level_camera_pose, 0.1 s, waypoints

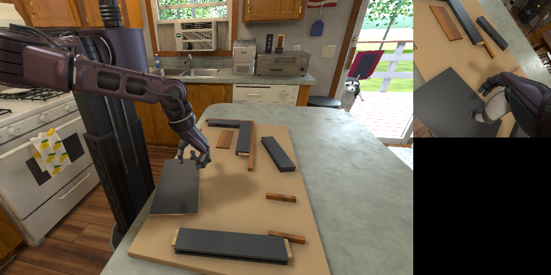R -56 316 439, -35 94 -4, 93 35 10, 35, tips 13 17 104, 19 64 105, 5 64 105, -8 34 55, -18 33 50. Base. Camera 400, -2 48 88, 100 3 0
R486579360465594496593535510035t500500500i500500500m500500500r500500500l500500500 B500500500

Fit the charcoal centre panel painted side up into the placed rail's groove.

R482579360466591478577541549019t501516496i500492499m500492498r500500499l500500499
